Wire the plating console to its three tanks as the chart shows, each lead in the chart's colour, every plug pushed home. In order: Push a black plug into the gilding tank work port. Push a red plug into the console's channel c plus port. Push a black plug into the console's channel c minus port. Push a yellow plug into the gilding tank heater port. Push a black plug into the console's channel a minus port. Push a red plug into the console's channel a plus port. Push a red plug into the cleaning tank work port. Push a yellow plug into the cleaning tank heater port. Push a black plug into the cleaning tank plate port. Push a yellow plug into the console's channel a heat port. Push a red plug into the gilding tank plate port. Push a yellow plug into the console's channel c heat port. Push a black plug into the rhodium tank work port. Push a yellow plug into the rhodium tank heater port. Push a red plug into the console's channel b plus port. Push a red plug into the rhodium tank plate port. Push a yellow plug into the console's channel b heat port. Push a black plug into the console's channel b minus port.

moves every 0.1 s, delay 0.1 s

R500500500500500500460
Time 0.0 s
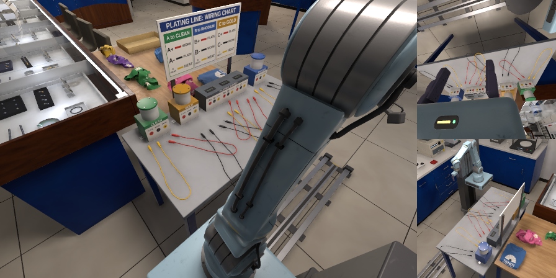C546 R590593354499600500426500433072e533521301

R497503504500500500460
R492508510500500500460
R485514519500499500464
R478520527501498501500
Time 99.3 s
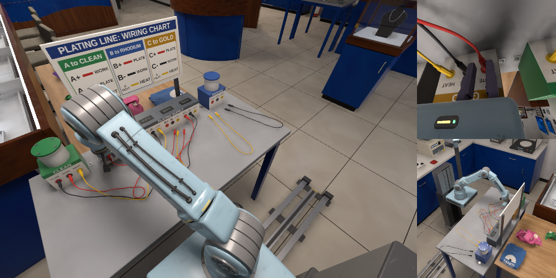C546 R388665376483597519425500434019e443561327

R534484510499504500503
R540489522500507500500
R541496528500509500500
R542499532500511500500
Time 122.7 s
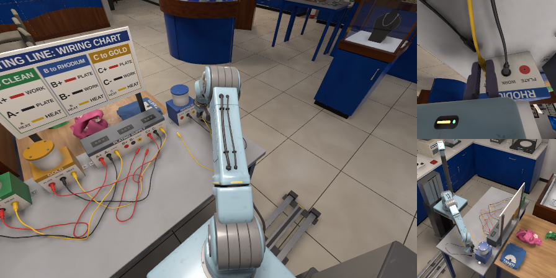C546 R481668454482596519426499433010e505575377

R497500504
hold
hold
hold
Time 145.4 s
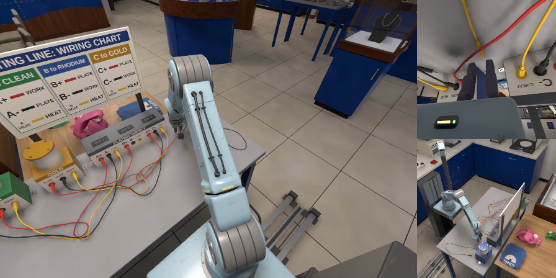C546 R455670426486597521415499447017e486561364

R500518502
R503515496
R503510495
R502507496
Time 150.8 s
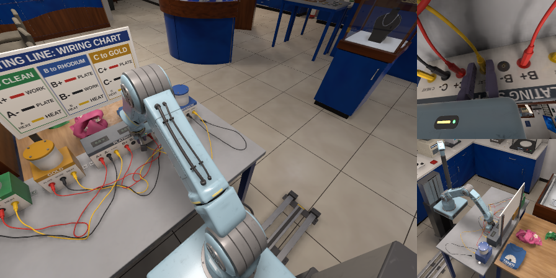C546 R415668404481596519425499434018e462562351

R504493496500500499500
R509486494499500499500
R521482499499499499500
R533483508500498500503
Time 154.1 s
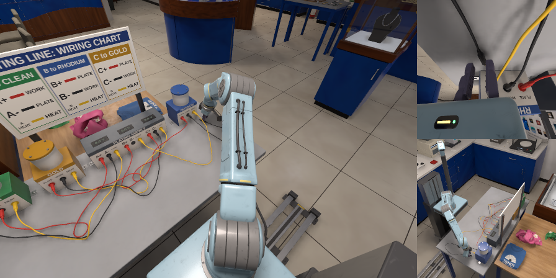C546 R489674453476596512451499413021e519582381

R498509502
R499507501
hold
hold
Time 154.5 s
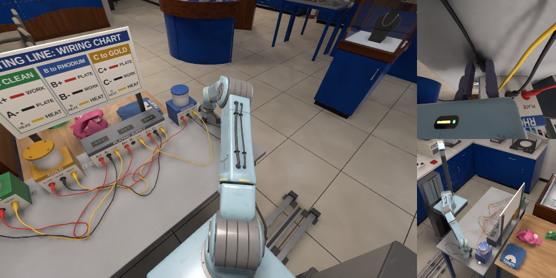C546 R488679454476596512451499413021e518586382

R499499500500500500478
hold
R500500500
hold
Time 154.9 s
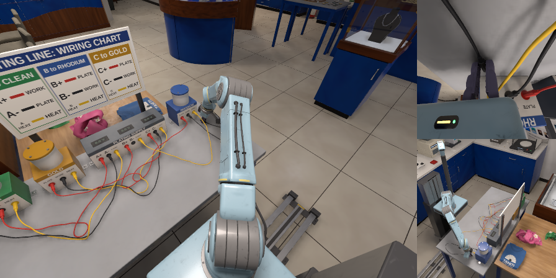C546 R487678454476596512451499413011e518586382

hold
hold
R503492498
R506482495
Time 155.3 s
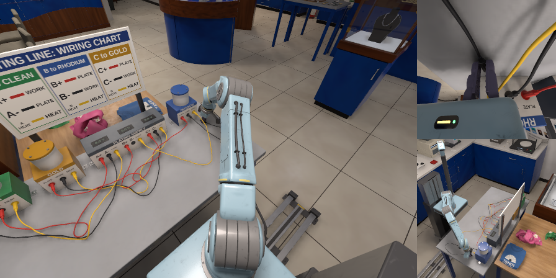C546 R488678454476596512451499413011e518586382

R505469492
R499461488500501500500
R485466480500503500500
R472477472500504500500
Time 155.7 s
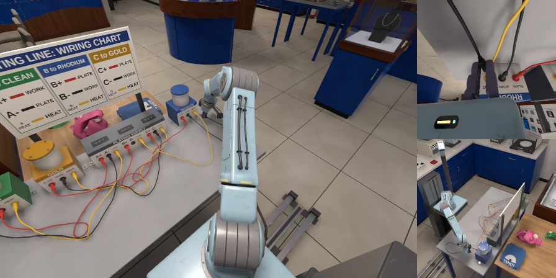C546 R487663448476596513449499414011e518571375

R464490468500505500500
R462496467500506500500
R462499467500506500500
R462500468500506500500
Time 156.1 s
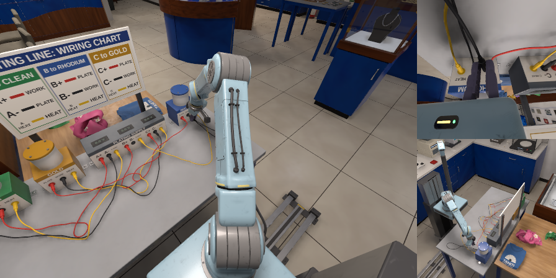C546 R471660433478596515442500419011e508560368

R461500467500506500500
R461500467500506500500
R461500467500506500500
R461500468500506499500
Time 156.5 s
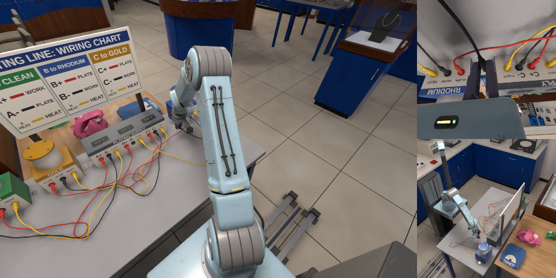C546 R456660420479596517435500424011e498555362

R461501467500506499500
R462500467500506500500
R461500466500505500500
R460500467500504500500
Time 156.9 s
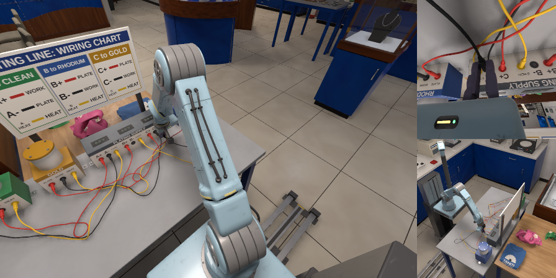C546 R437660403482596519428500431011e478550350

R462501468500503500500
R462502469500502500500
R466508477
R470515487
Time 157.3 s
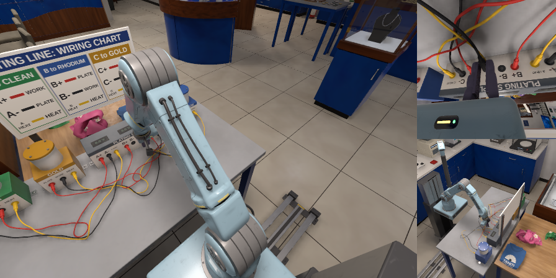C546 R423661391482596520426500433011e468549342

R477517500
R483514509
R489508512
R493503509
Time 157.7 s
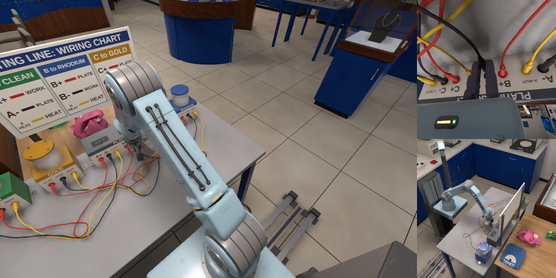C546 R414668392482596520426500433011e458557343

R497500504
hold
hold
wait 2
R499500501
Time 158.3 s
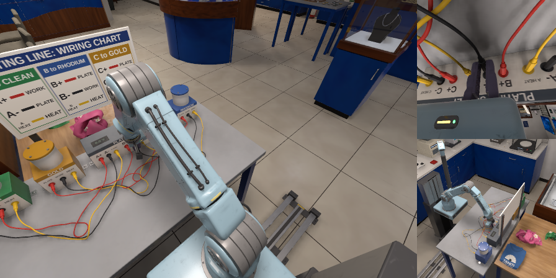C546 R413668393482596520426500433011e458558343

R498500503
R497500505
R497500505
R497500504
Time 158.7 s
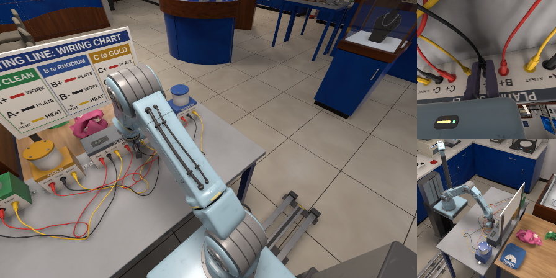C546 R412668395482596520426500433011e458559344

R497500504
R496500504
R496500505
R495500506
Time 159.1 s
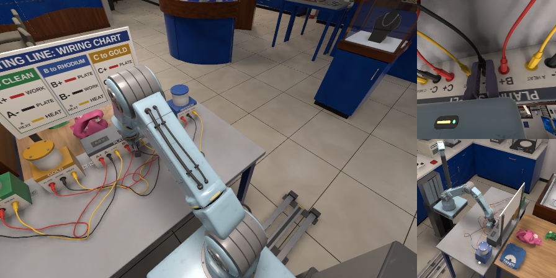C546 R410668396483597519426500433011e457560345

R495500506
R495500507
R494500508
R494500507501500501500
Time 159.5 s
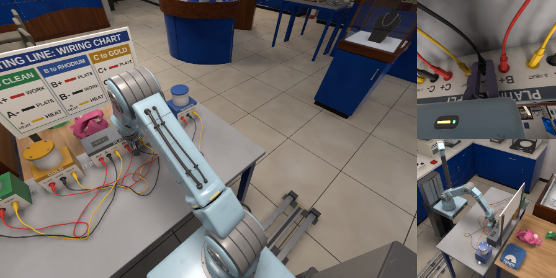C546 R409668398483597519426500433011e456561346

R496500505
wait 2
R498500503
R499500501502500501510
R499500501501500501508
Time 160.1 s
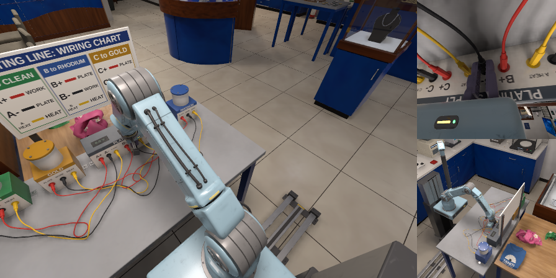C546 R409668398483597519425500433011e456561345

hold
hold
R501499499
R503493496
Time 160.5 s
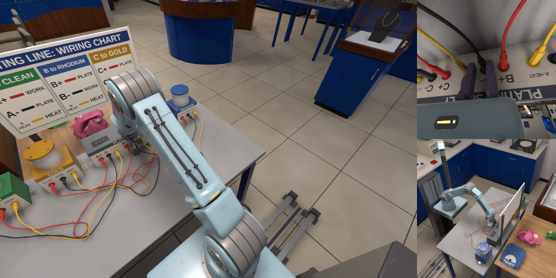C546 R409668398482596519425500433019e456561346

R507485491499500499500
R511476484
R516470478499500500526
R520466475
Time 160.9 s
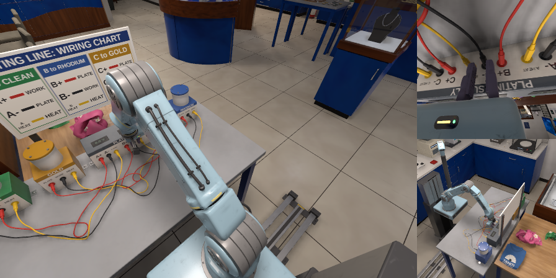C546 R413660392483597519425500433019e462551339

R523466474
R523467474
R523468474
R520472477
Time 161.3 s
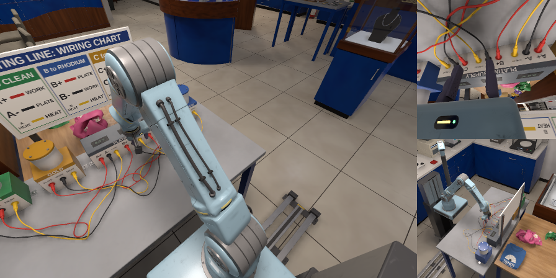C546 R422647383483597518425499433045e470540331

R516478481
R512485487
R508490492
R503495497
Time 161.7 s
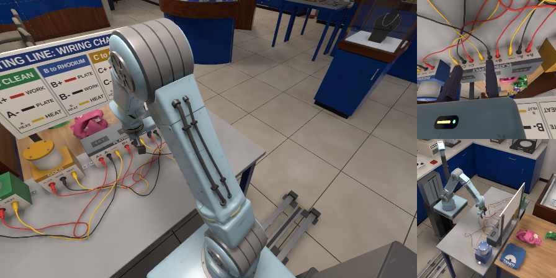C546 R430636374483597518425499433045e479531321

R501499499
hold
R500500500
hold
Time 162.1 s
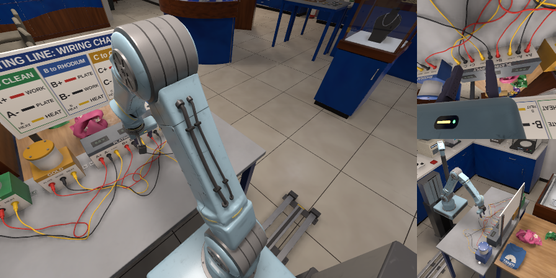C546 R430635373483597518425499433045e480531320

hold
hold
hold
hold
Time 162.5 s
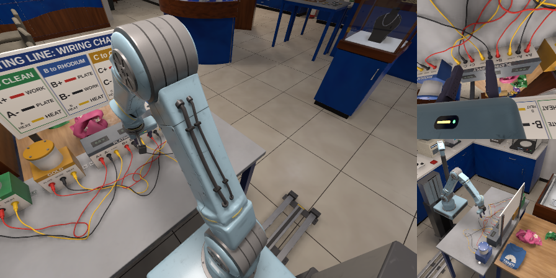C546 R430635373483597518425499433045e480531320

hold
hold
hold
hold
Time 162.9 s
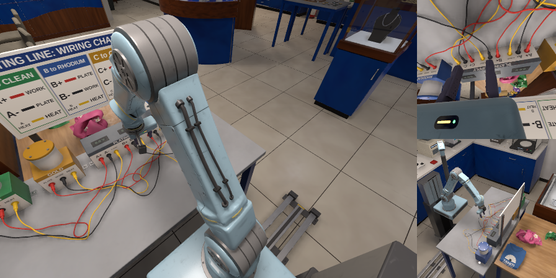C546 R430635373483597518425499433045e480531320

done
